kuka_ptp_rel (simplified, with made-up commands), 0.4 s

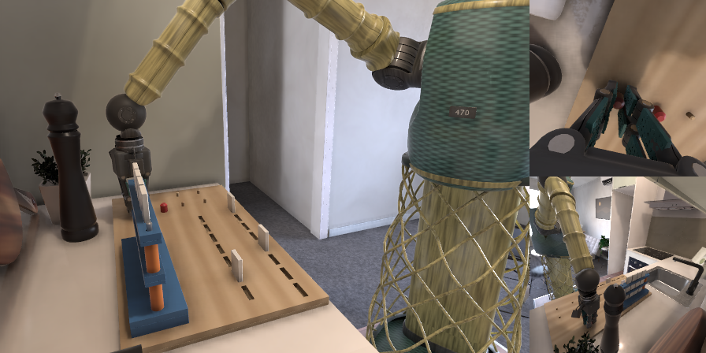R joints 125 22 -16 83 3 -39 79, 777 -584 41, 0 0 -100, -95 31 0, 13. Torso joints 730. Base. Camera 1230 186 381, -74 -60 -30, -63 78 0

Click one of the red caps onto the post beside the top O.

PTP_REL {A1 5.64, A2 -3.99, A3 -0.58, A4 4.93, A5 0.12, A6 -1.26, A7 3.92}
GRIP(0.4)
